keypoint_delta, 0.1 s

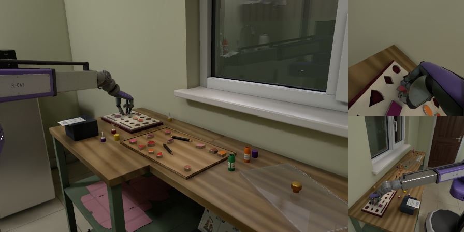R -271 393 1380, 2 100 2, 75 -3 66, 15, tips 15 31 122, 24 61 123, 6 62 123, -8 30 75, -18 32 67. Base. Camera 429, -1 29 96, 100 3 0

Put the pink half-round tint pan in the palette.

R500501500495500496504499504t500496500i500502501m500503500r500500499l501500500
